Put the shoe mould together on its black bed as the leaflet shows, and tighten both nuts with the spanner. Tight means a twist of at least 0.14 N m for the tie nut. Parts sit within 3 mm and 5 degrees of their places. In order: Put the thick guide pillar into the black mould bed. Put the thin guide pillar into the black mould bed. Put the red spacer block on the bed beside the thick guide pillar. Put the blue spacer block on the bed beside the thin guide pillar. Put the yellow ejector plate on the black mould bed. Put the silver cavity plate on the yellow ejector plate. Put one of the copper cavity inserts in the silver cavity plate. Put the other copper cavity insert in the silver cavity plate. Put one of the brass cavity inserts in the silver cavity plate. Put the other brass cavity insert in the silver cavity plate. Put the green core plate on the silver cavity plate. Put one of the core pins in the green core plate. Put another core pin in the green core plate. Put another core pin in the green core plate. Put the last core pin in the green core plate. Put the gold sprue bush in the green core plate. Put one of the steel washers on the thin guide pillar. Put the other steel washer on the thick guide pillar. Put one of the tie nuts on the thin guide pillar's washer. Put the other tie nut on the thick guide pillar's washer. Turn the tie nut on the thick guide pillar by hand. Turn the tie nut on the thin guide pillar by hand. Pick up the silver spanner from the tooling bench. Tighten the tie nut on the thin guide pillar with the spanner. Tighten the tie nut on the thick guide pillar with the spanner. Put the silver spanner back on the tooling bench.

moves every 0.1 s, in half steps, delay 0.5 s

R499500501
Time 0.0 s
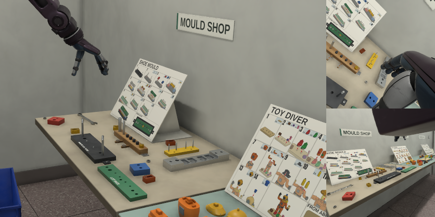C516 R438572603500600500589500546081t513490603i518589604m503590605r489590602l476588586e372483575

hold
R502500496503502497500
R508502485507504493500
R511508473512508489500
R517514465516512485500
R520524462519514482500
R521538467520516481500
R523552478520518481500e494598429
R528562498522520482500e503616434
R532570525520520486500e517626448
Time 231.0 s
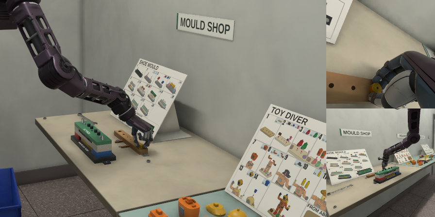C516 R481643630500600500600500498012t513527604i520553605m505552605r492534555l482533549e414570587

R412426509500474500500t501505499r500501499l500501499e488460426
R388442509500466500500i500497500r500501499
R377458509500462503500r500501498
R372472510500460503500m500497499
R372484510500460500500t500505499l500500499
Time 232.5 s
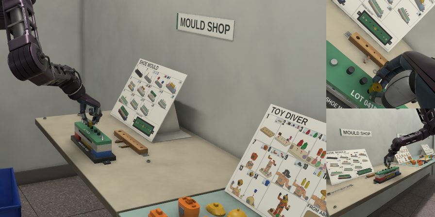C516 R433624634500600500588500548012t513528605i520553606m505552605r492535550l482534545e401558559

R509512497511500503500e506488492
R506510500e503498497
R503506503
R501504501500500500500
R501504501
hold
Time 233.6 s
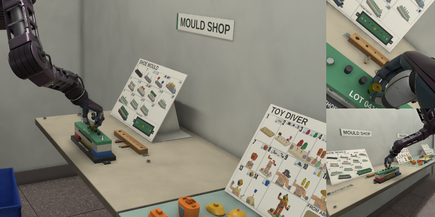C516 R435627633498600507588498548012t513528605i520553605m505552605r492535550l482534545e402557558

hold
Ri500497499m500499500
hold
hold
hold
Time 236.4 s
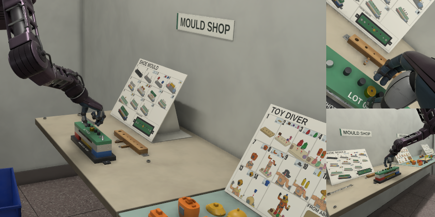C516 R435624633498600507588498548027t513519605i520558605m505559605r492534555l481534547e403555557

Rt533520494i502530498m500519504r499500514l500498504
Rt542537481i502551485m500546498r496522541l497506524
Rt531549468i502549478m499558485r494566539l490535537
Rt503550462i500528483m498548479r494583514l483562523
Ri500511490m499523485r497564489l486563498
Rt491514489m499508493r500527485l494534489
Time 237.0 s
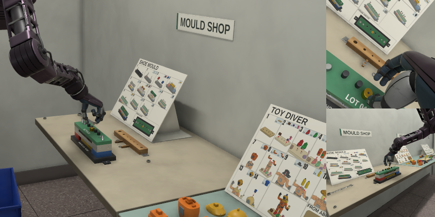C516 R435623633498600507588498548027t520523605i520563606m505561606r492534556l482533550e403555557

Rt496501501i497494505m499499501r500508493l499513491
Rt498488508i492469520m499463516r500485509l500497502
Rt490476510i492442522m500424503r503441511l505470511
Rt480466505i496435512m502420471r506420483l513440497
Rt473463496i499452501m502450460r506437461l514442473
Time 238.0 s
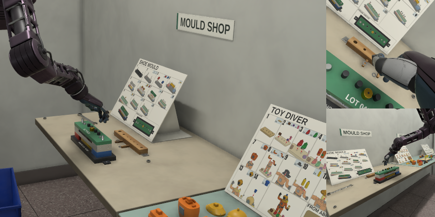C516 R435623633498600507588498548000t534558574i514555608m504543583r490546587l477553583e403555557

R539516518496488498500i500501500r500500499
R563528526496482498500i500501501m500500499
R580538532494478497500
R588548535492474497500
R585556535492474497500
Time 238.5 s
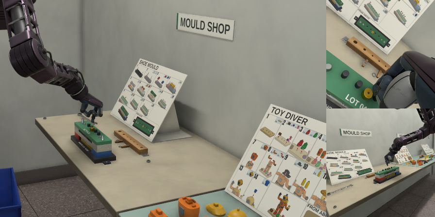C516 R436623634498600507587498549000t519537568i514540604m505536563r492534556l481532552e404555558

R563562526494482497500
R533560515499490499500
R511540506
hold
hold
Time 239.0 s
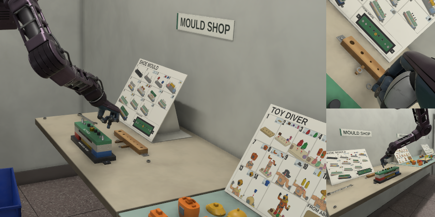C516 R454633640499600501577500564000t518537568i515540605m505536562r492534556l481533550e419558570

hold
hold
hold
hold
hold
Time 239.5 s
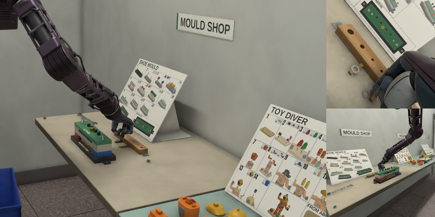C516 R461643643500600500572500569000t518537568i515540605m505536562r492534556l481533550e420561577

R497474500
R499448501
R499430501e524458470
R499426501
R499452501
R499482501
hold
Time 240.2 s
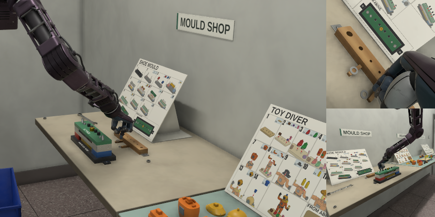C516 R461638643500600500572500569000t518537568i515540605m505536562r492534556l481533550e421559574

hold
hold
Rt500500502i500502501
Rt499499515i498514503
Rt497484532i498531503
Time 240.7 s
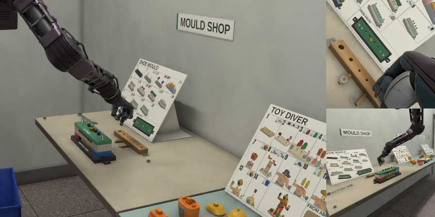C516 R461628643500600500572500569000t518537568i515540605m505536562r492534556l481533550e425553570

Rt496464534i499539500
Rt496456520i500536496l501500500
Rt498468506
Rt499484499i500510497
Rt500493499
Rt500497499
hold
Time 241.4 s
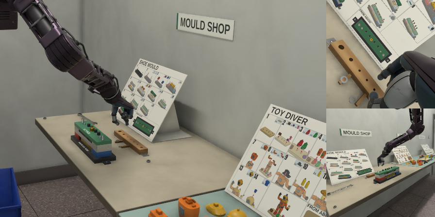C516 R461628643500600500572500569038t514507605i513579607m505536562r492534556l481533550e425553570

hold
hold
R498494504499492499500t499505501i499494501
R497490506499484499500t500511499i499486496
R497494508500476500500t500514493i500484490
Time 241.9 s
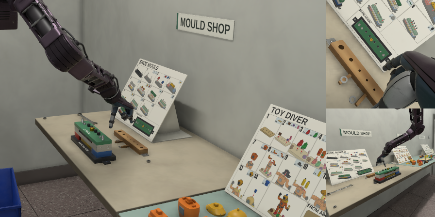C516 R461628643500600500572500569060t513490603i513589604m505536562r492534556l482533550e425553570

R494504511500468500500t500513488i501487487
R495510515500460500500t500510488i501491491
R494514517500454500500t500511492i501490496
R494516517500452500500t501511497i501490499
R492516515501452501500i500495500
R495512513501460501500t500503500i500496500
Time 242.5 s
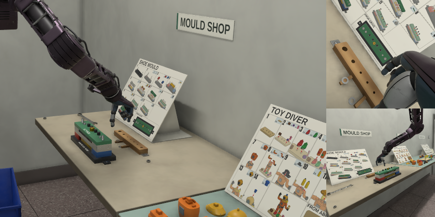C516 R461627644500600500562500578039t513503600i513572598m505536562r492534556l482533550e428549571

R498508507500470500500
R496508504499478499500
R496506504499482499500t500502500i500499500
R493506507500480500500t501503500
R491510511499468501500t500500499i500498499
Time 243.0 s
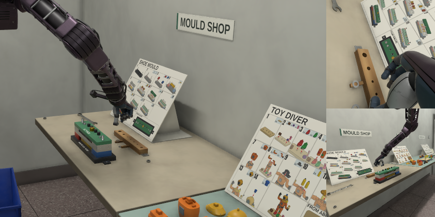C516 R459631648500600501526500597018t514518591i514560592m505536562r492534555l482533550e440541580

R490514515500456500500t500502499i500496499m500500498r500500498l500500498
R491516517500450500500t500500499i500499500m500501500r500501500l500500499
R492518518501450499500t500503499i500498499m500500499r500500499l500500498
R494520517501452499500t500501501i499502501m500500501r500500501l500500501e497528547
R492524515500454500500i500502501
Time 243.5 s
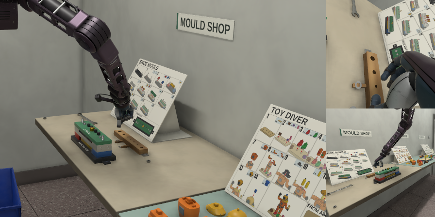C516 R460633650500600500506500600015t514520591i514558592m505536562r492534555l482533550e441543585

R494528511499466499500
R496532507499480499500
R499522501
hold
hold
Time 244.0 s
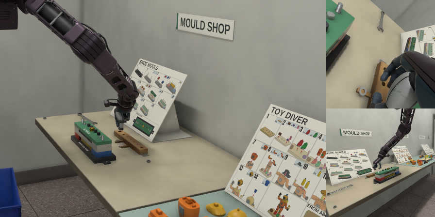C516 R458638654500600501464499593012t514522590i514557591m505536561r492534555l482533549e439552595

hold
R499500501
R499502501500498500500
R497512503
R497522503499498499500
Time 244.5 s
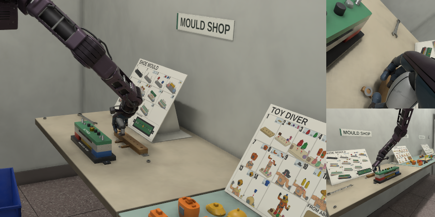C516 R457643655500600501452499588013t514521591i514558592m505536562r492534555l482533550e437555600

R497526503
R499522501
R497516500
R497510500
R497506500
hold
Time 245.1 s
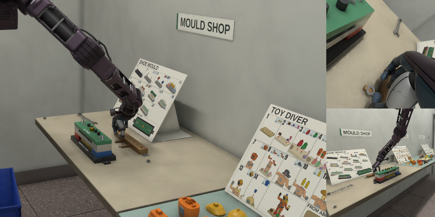C516 R457647655500600500451500587013t514521591i514558592m505536562r492534555l482533550e436558605

R499502501
hold
hold
hold
Rt501505500i501495500
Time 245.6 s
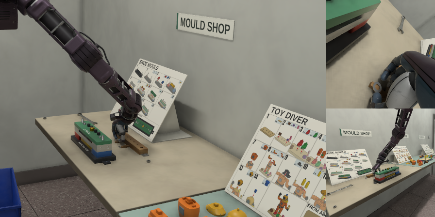C516 R457650655500600500451500587013t514521591i514558592m505536562r492534555l482533550e434560607

hold
R497498500i500494500
Ri500495500
Ri500495500
Rt500498500i501494500
Rt500499499i500498499
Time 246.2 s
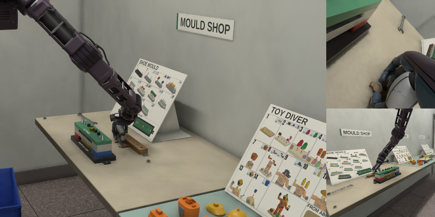C516 R457650655500600500451500587010t514523591i515556592m505536562r492534555l482533550e434560608

Rt500501498i500499498m500500499r500500498l501500498
R499490499m500500498
R497474494500498500500t500503499i500497499m500500497r500500497
R494458476500488500500l500500498
R490448449500474500500i500498500m500500498r500501498
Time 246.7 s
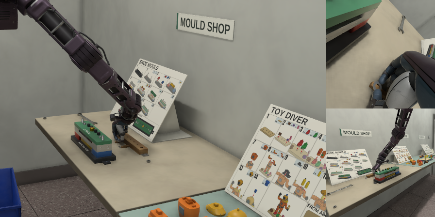C516 R457650655500600500451500587005t515525591i515549593m505536562r492534555l482533550e434560608

R484444425500462500500t500504501i500496501m500500503r500500503l500500502
R480440409500456500500t500504501e521442426
R480440403500452500500t500504501
R488460437500468503500t500504500
Rt500504500
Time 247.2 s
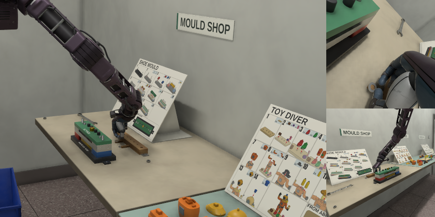C516 R457644652501600500446500584001t515528589i516546591m505536559r492534552l482533547e437555598

R497498500t500504500
R498500504500500500500t500500499
Rt500502499i501496498m500501499r500500499l500500499
Rm500500498r500500498
R499504517500508500500t500500499i500499498
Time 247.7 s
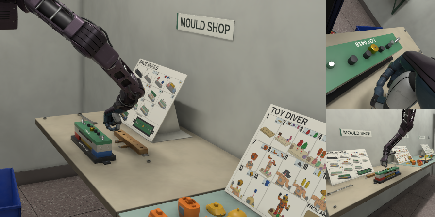C516 R453632632500600500422500562000t515533590i516543592m505536562r492534556l482533550e440544584

R503510541500520500500t500494502i499507500m500500501r500500499
R508520570500536500500t500489500i498513500r500500501l500500501
R511528591500548500500t500488501i498514500m500500502r500500502
R510540587500546500500i499509500m500500501
R506548565500534500500t500497500
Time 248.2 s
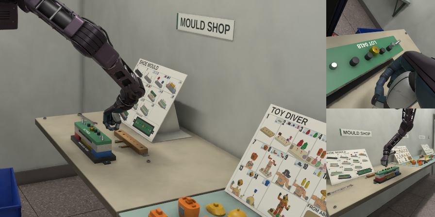C516 R453632632500600500422500562000t514533590i516543592m505536560r492534554l482533549e440544585

R503538535499520499500
R500516514t500500499
hold
R497498500501500499500
hold
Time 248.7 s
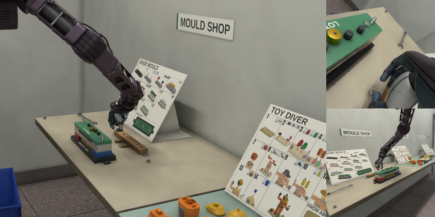C516 R456640651499600500447500585013t514521591i514557591m505536562r492534556l482533550e438553597

hold
R500512503
R500524503
R498528504
R499524501
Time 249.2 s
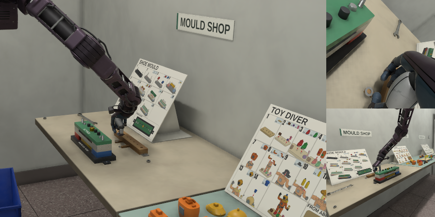C516 R456643654500600500452500588013t514521590i514558591m505536562r492534556l482533550e437555599

R497518500
R497510500
R499504501
R500502500
hold
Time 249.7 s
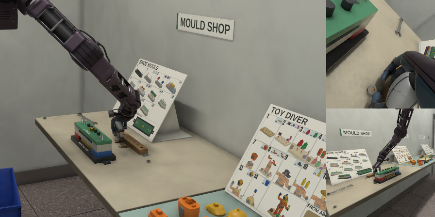C516 R457648654500600500452500588013t514521590i514558591m505536562r492534556l482533550e435559604

hold
hold
R497500500t500505500i500495500
hold
Ri500495500
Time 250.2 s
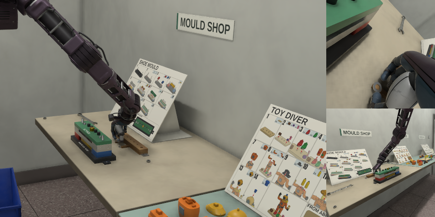C516 R456650654500600500452500588013t514521590i514558591m505536562r492534556l482533550e434560606

Ri500495500
Rt500501500i500495500
Rt500497500i501495500
Rt500498500i500499499
Rt500502499i500498498m500500499r500500498l501500499
Rt501505499i501496498m500500497l501500498
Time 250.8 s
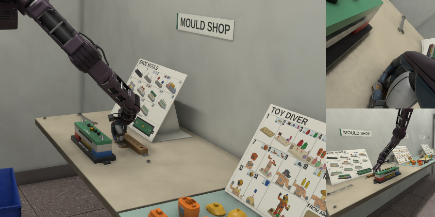C516 R456650654500600500452500588006t514526590i515552592m505536562r492534556l482533550e434560606

Rr500500497
R499490499500498500500m500500497l500500498
R497474494500496500500t500504498m500500497r500500498l500500498
R495458477500488500500t500505498i500496498r500500498
R489450450500476500500i500495498m500500497r500500498l500500498e526456440
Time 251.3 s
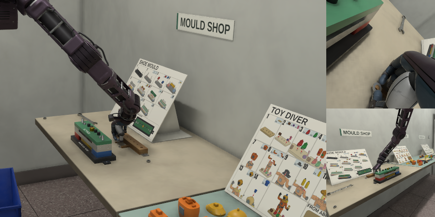C516 R456650654500600500452500588005t515525590i515549591m505536560r492534554l482533549e434560606

R485444426500462500500
R484440410500454500500r500501498l500501498
R482438402499450501500m500501499
R482436399499448501500
R483440398500448503500
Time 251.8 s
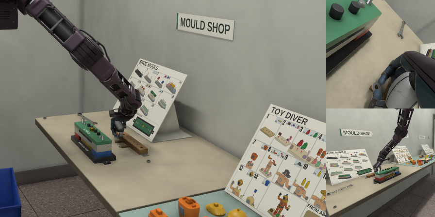C516 R456643649501600500444500583004t515525591i515548592m505536557r492534551l482533546e437554597

R482446396500448503500m500500499r500501499l500501499
R484472410499454501500
R489510436500466500500
R493528466500480500500
R496518487
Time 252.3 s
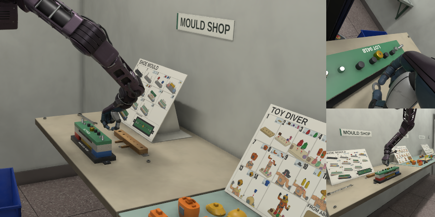C516 R452627624501600500414500551005t515525591i515548592m505537555r492534549l482534544e440539579

hold
R499500501
hold
R499500501499500501500
R496504507498500504500
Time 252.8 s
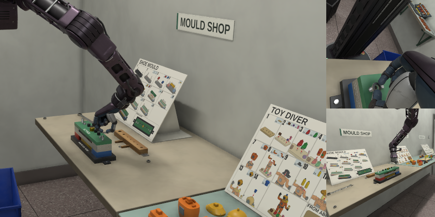C516 R449627609500600501404500527005t515525591i515548592m505537554r492535548l482535543e439536574

R493506513497500506500
R493508513
R494506508
R496506504
R496504504
hold
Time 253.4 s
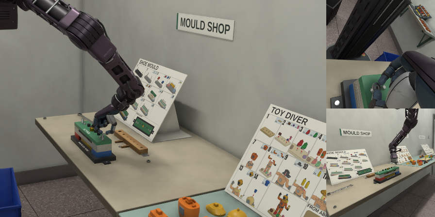C516 R448628610498600499404498527005t515525591i515548592m505537554r492535548l482535543e439538576

R497502503
R499504501
R500508500
R499514499
R497518500
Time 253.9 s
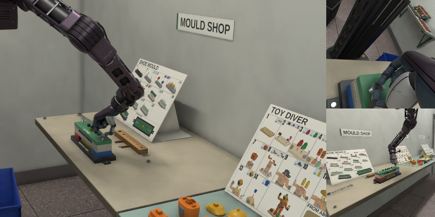C516 R448630611497600499404498527005t515525591i515548592m505537554r492535548l482535543e439539577

R499512501
R499504501
hold
hold
Rt500503499i501497499
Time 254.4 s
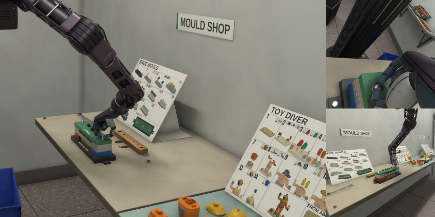C516 R448633611497600499404498528005t515525591i515548592m505537554r492535548l482535543e439542578

Rt500499500i500499500
Rt500498500i500502500
Rt500495501i499505500
Rt500495500i499509499m500500502r500500502l500500501
Rt500498500m500500505r500500503l500498502
Rt500500499m500499506l500499502
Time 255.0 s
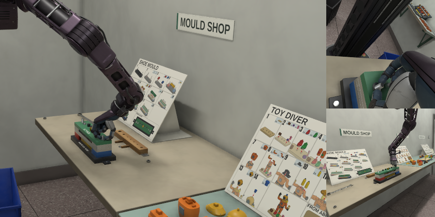C516 R448633611497600499404498527005t515525591i515548592m505537554r492535548l482535543e438542579

Ri500502500m500500505r499500503l501498503
R499486501m500500504
R499464501l501499503
R499440501r500500502e511452473
R499424501
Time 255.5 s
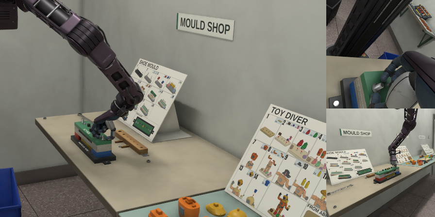C516 R448633611497600499404498527013t514521591i514557591m505537558r492535551l482534545e438542579

R499436501l500500501
R499466501r500499501
Rl500500501
hold
hold
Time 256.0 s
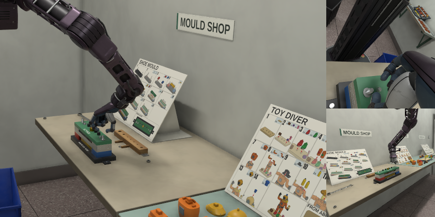C516 R448623611498600499404498527013t514521590i514557591m505537562r491535554l482532549e440534574

hold
hold
Rt503502501i499503502m500500501
Rt520512502i499518507m499499513r500499506l500500501
Rt536527496i501540504m498524538r499505527l500501513
Rt537542485i504551493m498568537r496539545l494519534
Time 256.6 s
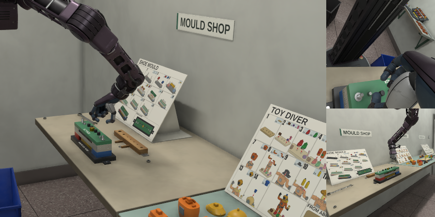C516 R448618611497600499404498527013t515521590i514558591m505537562r491534555l482532550e440531572

Rt521549474i508543484m499586512r494577528l484554531
Rt498543473i507520489m500566489r495578502l483567509
Rt490527481i505508493l489549491
Rt491512491i501499501m500507495l498515492
Rt497496504i495482514m500482510r501496502l501503498
Rt495481511i492455523m500442512r502464514l502487508
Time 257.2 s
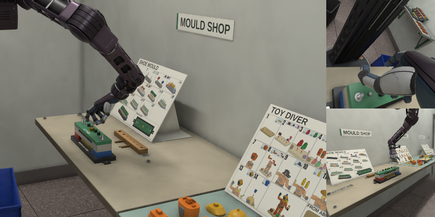C516 R448618611497600499404498527030t558560580i517610590m503595605r487569602l477550584e440531572

Rt486469512i494434518m501419484r505428499l509452505
Rt476462503i498444507m502436462r505428468l514438482
Rt476469495i501463498m502470465r504455459l511453468
Rt483480496i501485497l508483468
Ri500494498m500498494l503498485
